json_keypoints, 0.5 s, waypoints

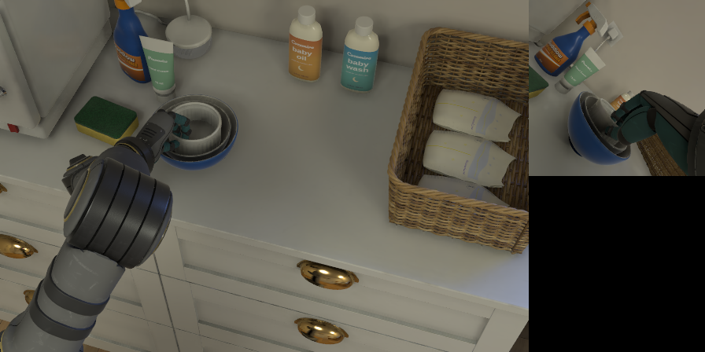R 550 10 83, 51 -17 -85, 82 -21 53, 1, tips 13 31 104, 18 45 105, 3 44 105. Camera -131 -357 998, 57 18 -80, 29 -96 -1
{"arm": {"points": [488.9, 30.6, 184.2, 541.1, 12.3, 77.2, 558.4, 8.0, 88.4], "thumb": [13.1, 30.8, 103.8], "index": [18.1, 44.6, 104.9], "middle": [2.9, 44.4, 105.3]}}

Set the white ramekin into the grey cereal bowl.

{"arm": {"points": [517.1, 23.9, 181.5, 540.1, 12.4, 63.9, 558.7, 7.7, 69.7], "thumb": [14.1, 44.2, 98.9], "index": [17.0, 34.9, 100.7], "middle": [3.5, 39.3, 102.5]}}
